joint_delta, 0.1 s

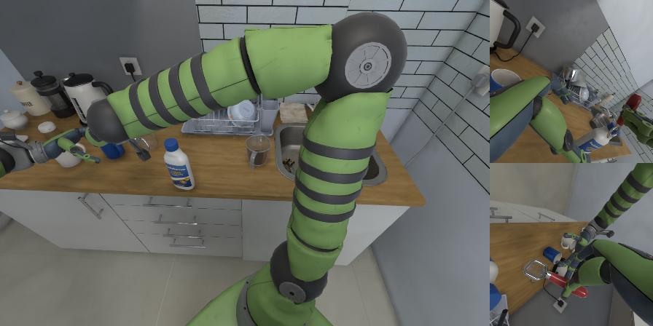R joints -21 7 14 119 -88 38 -6, 609 -126 1138, 74 -55 -38, 44 83 -35, 18, tips 14 24 147, 22 56 144, 5 57 145. L joints -8 56 -3 60 -116 -77 150, 686 -59 1044, -67 -71 -24, -73 69 0, 104, tips 15 19 143, 23 -100 144, 6 -100 144. Torso joints 369. Camera 33 -54 1483, 51 -46 -73, -67 -74 0

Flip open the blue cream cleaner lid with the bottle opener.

R447495521591322653729485t502525498i498484493m500489495 L484479509590517549446499t500499500i500500500m500500500
